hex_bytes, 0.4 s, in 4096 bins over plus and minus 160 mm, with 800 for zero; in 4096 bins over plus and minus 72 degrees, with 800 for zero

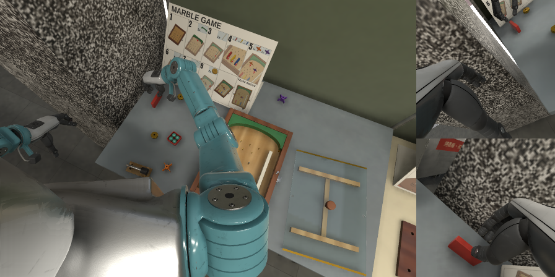R -206 736 517, -15 99 5, -91 -16 38, 22, tips 15 28 125, 21 65 126, 5 65 125. L -474 681 292, 0 100 0, -24 0 -97, 96, tips 15 12 123, 21 -106 124, 4 -106 125. Base. Camera 808, 1 92 40, 100 -1 0

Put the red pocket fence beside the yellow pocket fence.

7E78178317FE7FF7FCC4A800800800800800800800800800800800800800800800000800800800800800800800800800800800800
